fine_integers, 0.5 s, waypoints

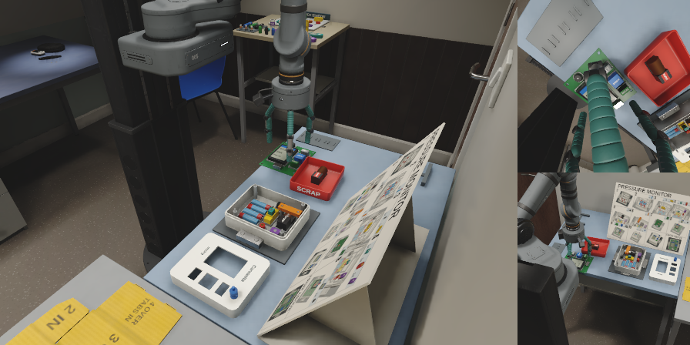R 411 47 42, 1 0 -100, 100 -1 1, 113. Base. Camera 797 -723 588, -43 68 -60, 85 53 -1
41125,4688,4163,22313,22006,81,11306,0,0,0

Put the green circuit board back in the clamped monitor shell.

41101,4875,1092,22321,22001,78,11306,6,21,0
